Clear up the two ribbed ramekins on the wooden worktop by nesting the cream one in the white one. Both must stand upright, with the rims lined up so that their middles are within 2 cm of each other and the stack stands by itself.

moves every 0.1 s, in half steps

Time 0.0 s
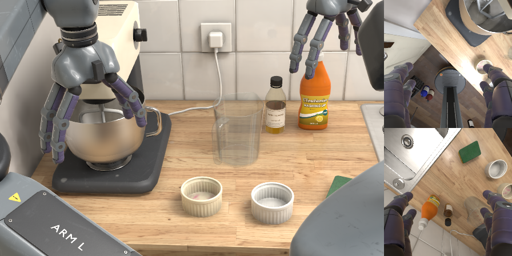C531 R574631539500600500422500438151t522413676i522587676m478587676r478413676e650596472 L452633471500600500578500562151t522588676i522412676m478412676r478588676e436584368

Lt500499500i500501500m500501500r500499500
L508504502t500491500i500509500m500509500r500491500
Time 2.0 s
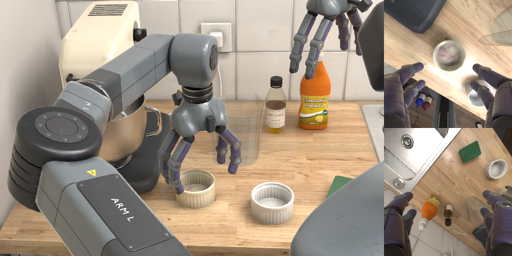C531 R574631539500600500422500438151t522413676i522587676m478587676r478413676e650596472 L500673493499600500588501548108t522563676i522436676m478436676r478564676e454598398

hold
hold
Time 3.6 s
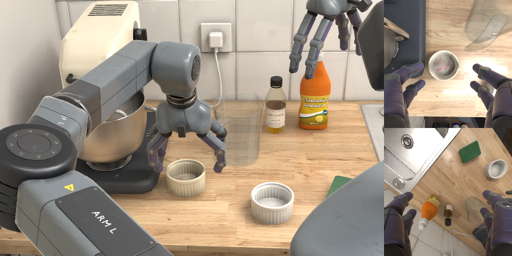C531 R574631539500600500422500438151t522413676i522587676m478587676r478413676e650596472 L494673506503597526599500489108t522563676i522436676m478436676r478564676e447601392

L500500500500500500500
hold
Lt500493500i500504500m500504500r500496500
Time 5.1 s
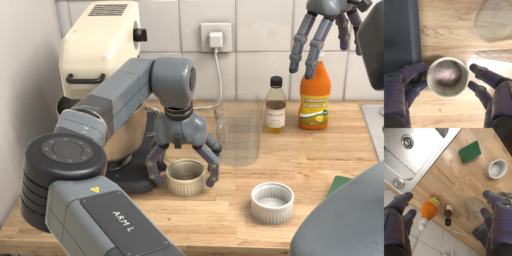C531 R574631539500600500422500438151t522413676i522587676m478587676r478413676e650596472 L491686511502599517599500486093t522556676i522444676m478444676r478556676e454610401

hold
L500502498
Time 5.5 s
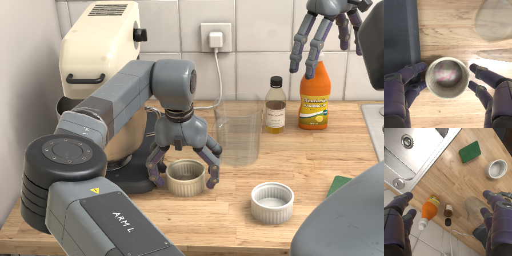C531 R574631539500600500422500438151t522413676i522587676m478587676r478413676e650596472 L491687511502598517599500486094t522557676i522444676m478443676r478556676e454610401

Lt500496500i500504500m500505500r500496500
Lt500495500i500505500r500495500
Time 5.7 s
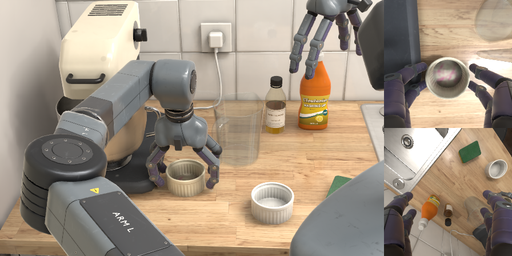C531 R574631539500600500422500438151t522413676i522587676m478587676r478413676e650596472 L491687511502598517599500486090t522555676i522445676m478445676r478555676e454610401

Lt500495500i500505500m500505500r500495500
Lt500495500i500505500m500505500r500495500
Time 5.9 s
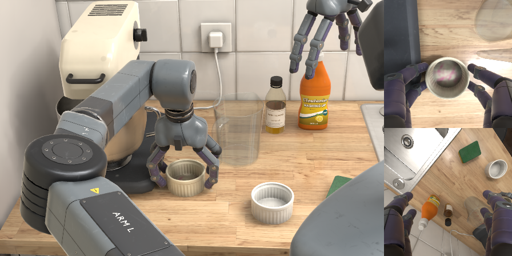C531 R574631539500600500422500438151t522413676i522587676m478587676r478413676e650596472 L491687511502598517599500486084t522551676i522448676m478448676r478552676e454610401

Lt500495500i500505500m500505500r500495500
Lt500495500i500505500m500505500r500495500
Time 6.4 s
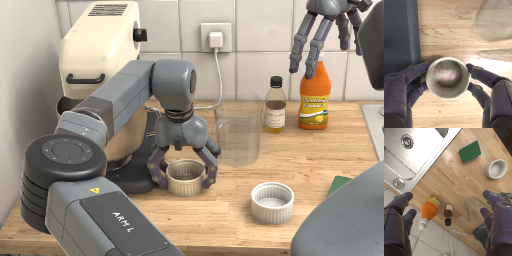C531 R574631539500600500422500438151t522413676i522587676m478587676r478413676e650596472 L491687511502598517599500486075t522546676i522452676m478453676r478547676e454610401

Lt500494499i500511499m500510499r500491499
Lt500488498i500521497m500519497r500482497
Lt500483496i500526495m500526495r500476495
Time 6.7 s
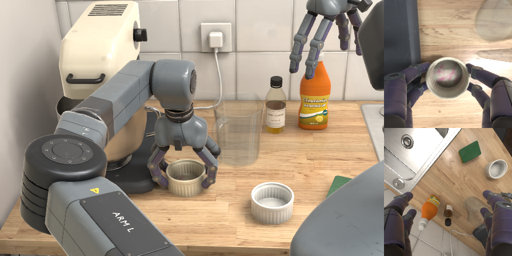C531 R574631539500600500422500438151t522413676i522587676m478587676r478413676e650596472 L491687511502598517599500486071t522545676i522454676m478455676r478545676e454610401

L500498500t500483497m500524496
Li500523496
hold
Lr500477496
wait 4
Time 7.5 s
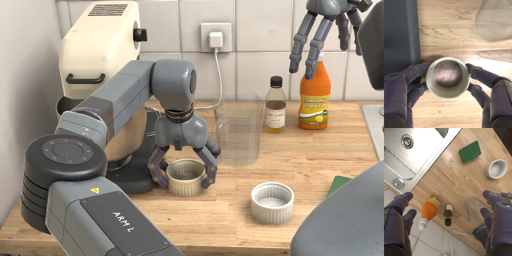C531 R574631539500600500422500438151t522413676i522587676m478587676r478413676e650596472 L491687511502598517599500486071t523544676i522454676m478455676r478544675e454610401

L499496498
hold
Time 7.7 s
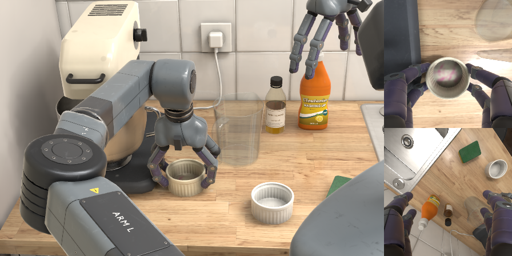C531 R574631539500600500422500438151t522413676i522587676m478587676r478413676e650596472 L491687511502598517599500486071t523544676i522454676m478455676r478544675e454610400

hold
hold
L500484500
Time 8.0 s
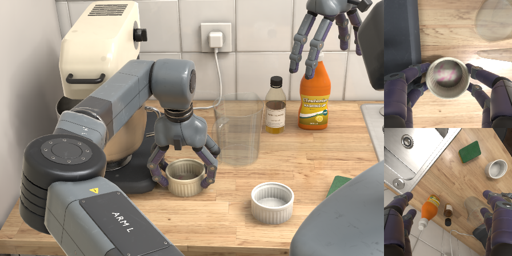C531 R574631539500600500422500438151t522413676i522587676m478587676r478413676e650596472 L491687511502598517599500486071t523544676i522454676m478455676r478544675e454610400

L500468498
L510442492
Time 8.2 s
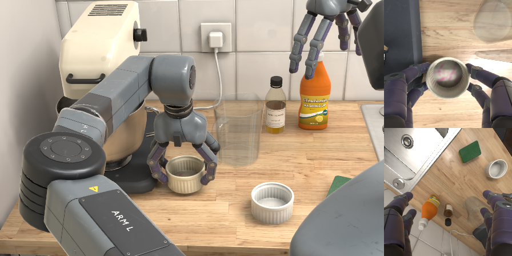C531 R574631539500600500422500438151t522413676i522587676m478587676r478413676e650596472 L491685511502598517599500486071t523544676i522454676m478455676r478544675e454609400

L525426483
L546434472
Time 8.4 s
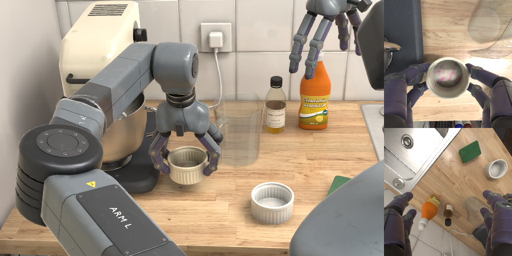C531 R574631539500600500422500438151t522413676i522587676m478587676r478413676e650596472 L494676510503598517599500486071t523544676i522454676m478455676r478544675e454605399

L565454460
L574472456e502468492
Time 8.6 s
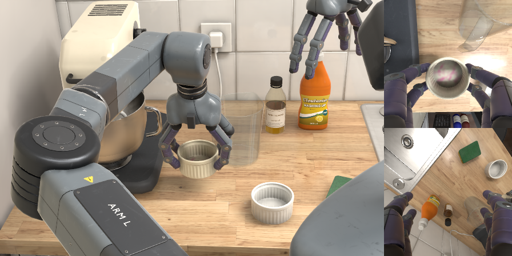C531 R574631539500600500422500438151t522413676i522587676m478587676r478413676e650596472 L501671505502598518599500486071t523544676i522454676m478455676r478544675e453601398

L577482455
L579492453
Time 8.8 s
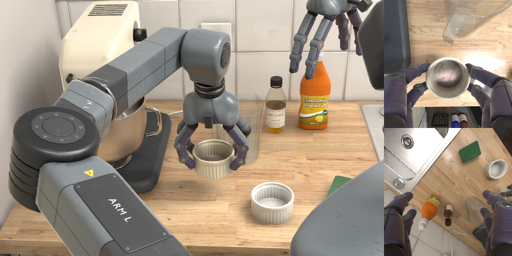C531 R574631539500600500422500438151t522413676i522587676m478587676r478413676e650596472 L509669500502598518599500486071t523544676i522454676m478455676r478544675e454598397

L579496453
L579498453
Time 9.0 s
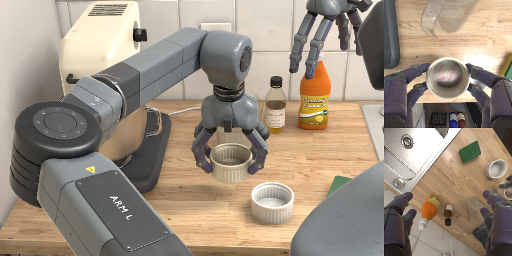C531 R574631539500600500422500438151t522413676i522587676m478587676r478413676e650596472 L518669495502598518599500486071t523544676i522454676m478455676r478544675e455596398

L577502455
L570508459
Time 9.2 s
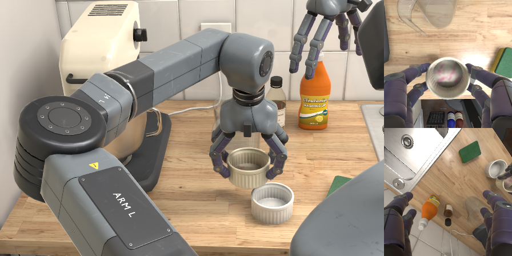C531 R574631539500600500422500438151t522413676i522587676m478587676r478413676e650596472 L527669490502598518599501486071t523544676i522454676m478455676r478544675e456595398

L558510465
L539510474
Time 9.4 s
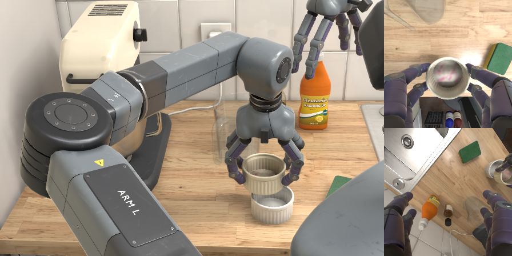C531 R574631539500600500422500438151t522413676i522587676m478587676r478413676e650596472 L534670486502598517599501486071t523544676i522454676m478455676r478544675e458594399

L520510486
L508506494
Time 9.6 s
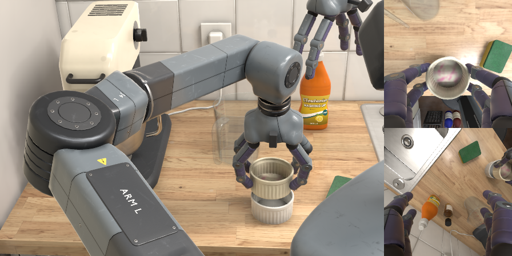C531 R574631539500600500422500438151t522413676i522587676m478587676r478413676e650596472 L536671485502598517599500486071t523544676i522454676m478455676r478544675e459595400

hold
hold
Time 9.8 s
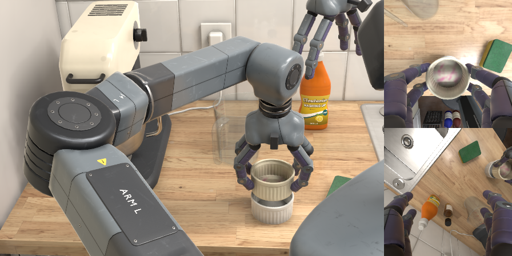C531 R574631539500600500422500438151t522413676i522587676m478587676r478413676e650596472 L536672484502598517599500486071t523544676i522454676m478455676r478544675e459595400

hold
L500500500
L500504498
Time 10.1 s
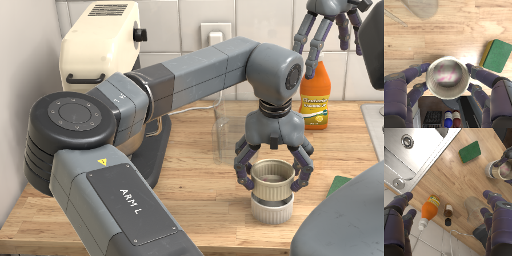C531 R574631539500600500422500438151t522413676i522587676m478587676r478413676e650596472 L536672484502598517599500486071t523544676i522454676m478455676r478544675e459595400

L500508498
L500510500
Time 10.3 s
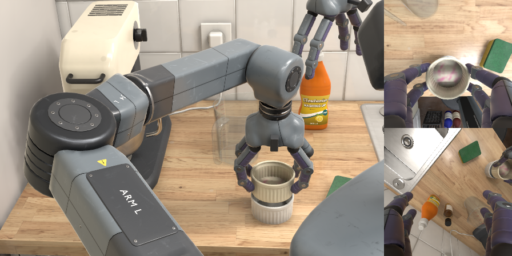C531 R574631539500600500422500438151t522413676i522587676m478587676r478413676e650596472 L537673484502598517599500486071t523544676i522454676m478455676r478544675e459595400

L500510500
L500510498e502498500
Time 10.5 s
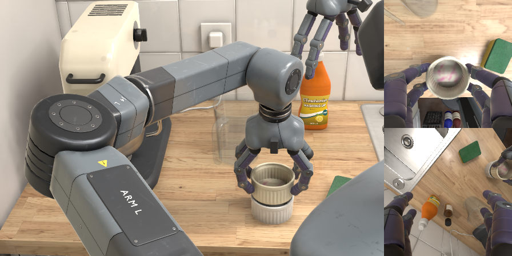C531 R574631539500600500422500438151t522413676i522587676m478587676r478413676e650596472 L537674484502598517599500486071t523544676i522454676m478455676r478544675e459596400

L500510498e502498500
L499508498
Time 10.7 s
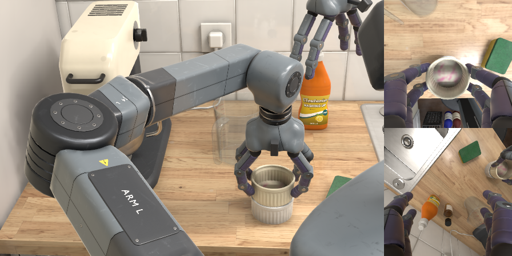C531 R574631539500600500422500438151t522413676i522587676m478587676r478413676e650596472 L537676484502598517599500486071t523544676i522454676m478455676r478544675e459596401

L499508498
L498510500
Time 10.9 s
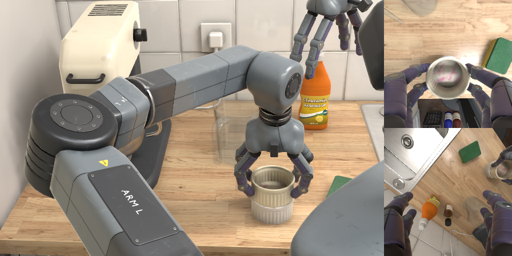C531 R574631539500600500422500438151t522413676i522587676m478587676r478413676e650596472 L537676484502598517599500486071t523544676i522454676m478455675r478544675e459596400

L500498500
hold
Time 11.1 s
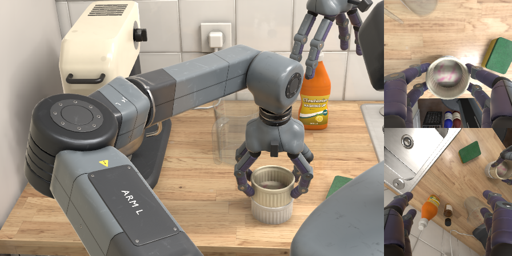C531 R574631539500600500422500438151t522413676i522587676m478587676r478413676e650596472 L537676484502598517599500486071t523544676i522454676m478455676r478544675e459596401

hold
hold
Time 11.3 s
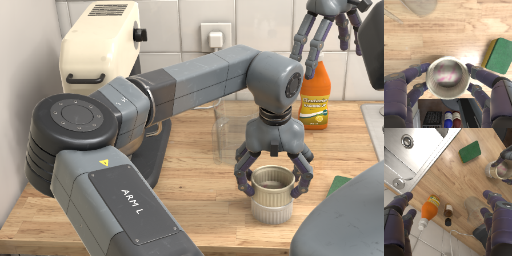C531 R574632539500600500422500438151t522413676i522587676m478587676r478413676e650596472 L537676484502599517599500486071t523544676i522454676m478455676r478544675e459596401

hold
hold
L498500500t499486497i501521496m501521496r501480496
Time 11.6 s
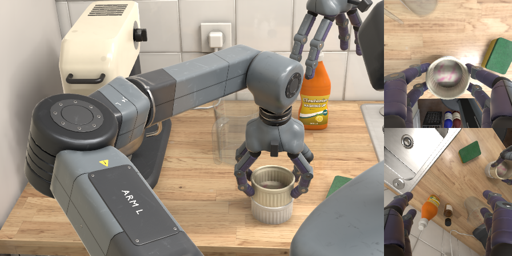C531 R574631539500600500422500438151t522413676i522587676m478587676r478413676e650596472 L537676484502598517599500486071t523544676i522454676m478455676r478544675e459596401

L498502500t500494499i500510499m500510499r500491499
Lt500501500i500499500m500499500r500501500
L500502498t500502500i500498500m500498500r500501500
Lt500502500i500497500m500497500r500502500
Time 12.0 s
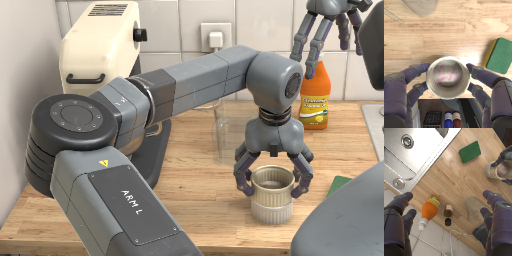C531 R574631539500600500422500438151t522413676i522587676m478587676r478413676e650596472 L536676484502598517599500486075t523547676i522453676m478453676r478546675e459596401

Lt500503500i500497500m500496500r500503500
Lt500509500i500491500m500491500r500510500
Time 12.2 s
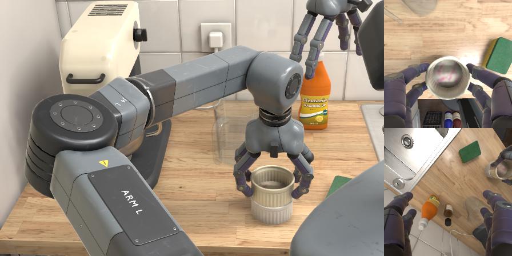C531 R574631539500600500422500438151t522413676i522587676m478587676r478413676e650596472 L537676484502598517599500486078t523548676i522451676m478451676r478547675e459596401

Lt500517500i500483500m500484500r500517500
L500492500t500516500i500484500m500484500r500517500
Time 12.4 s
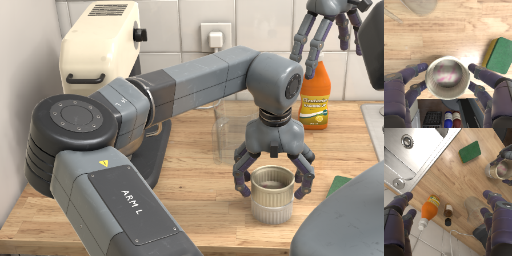C531 R574631539500600500422500438151t522413676i522587676m478587676r478413676e650596472 L537676484502598517599500486094t523556676i522443676m478444676r478556676e459596401

L500480500i500490500r500511500
L497462497
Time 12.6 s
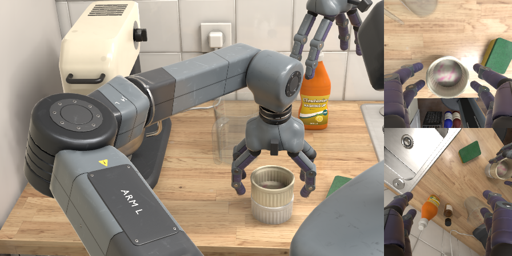C531 R574631539500600500422500438151t522413676i522587676m478587676r478413676e650596472 L537674484502598517599500486112t523565676i522434676m478435676r478565676e459595400

L495446495
L492432492
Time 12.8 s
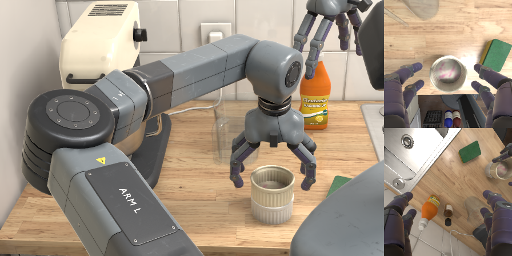C531 R574631539500600500422500438151t522413676i522587676m478587676r478413676e650596472 L536669484502598517599500485113t523566676i522434676m478433676r478566676e458593399

L486426490
L481426485
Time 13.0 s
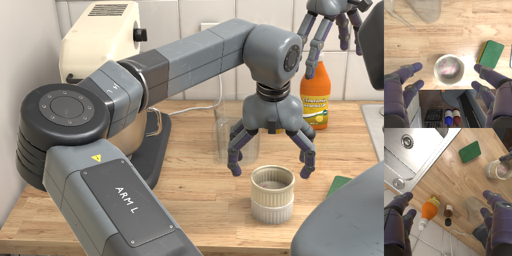C531 R574631539500600500422500438151t522413676i522587676m478587676r478413676e650596472 L535660483502598518599500486113t523566676i522433676m478433676r478566676e457590397

L478430482
L481448485
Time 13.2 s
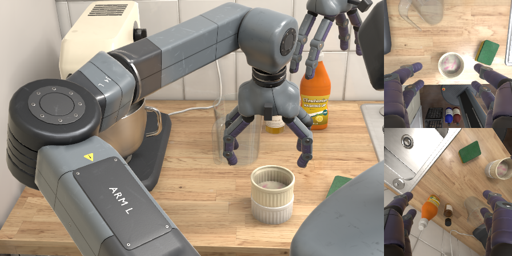C531 R574631539500600500422500438151t522413676i522587676m478587676r478413676e650596472 L533654481503598518599500486113t523566676i522433676m478433676r478566676e455587394

L488470489
L495488495
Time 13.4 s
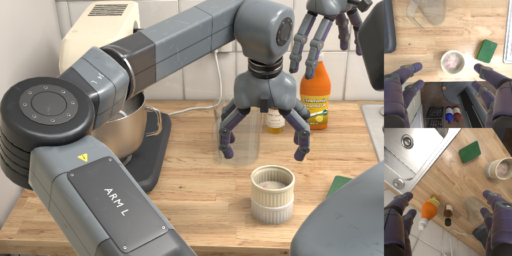C531 R574631539500600500422500438151t522413676i522587676m478587676r478413676e650596472 L531649479503598518599500486114t523566676i522433676m478433676r478566676e454586393

hold
L500500502
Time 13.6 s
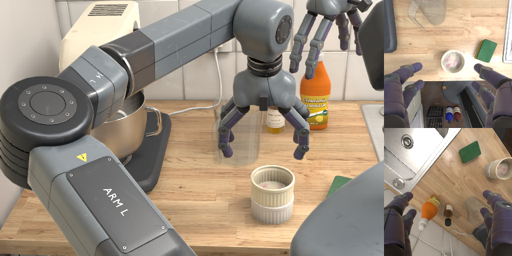C531 R574631539500600500422500438151t522413676i522587676m478587676r478413676e650596472 L531648479503598517599500486114t523566676i522433676m478433676r478566676e454586393

hold
hold
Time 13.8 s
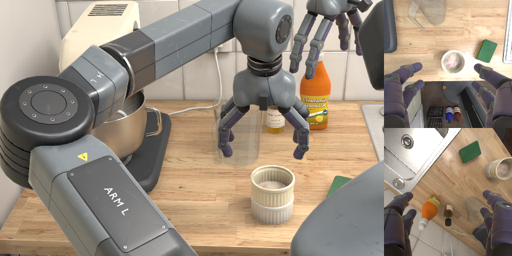C531 R574631539500600500422500438151t522413676i522587676m478587676r478413676e650596472 L531648480502598517599500486114t523566676i522433676m478433676r478566676e454586393

hold
hold
L500502500
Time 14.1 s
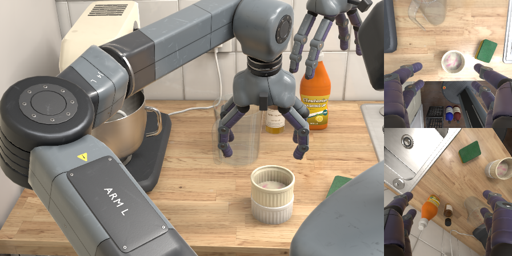C531 R574631539500600500422500438151t522413676i522587676m478587676r478413676e650596472 L531649480502598517599500486114t523566676i522433676m478433676r478566676e454586393

hold
hold
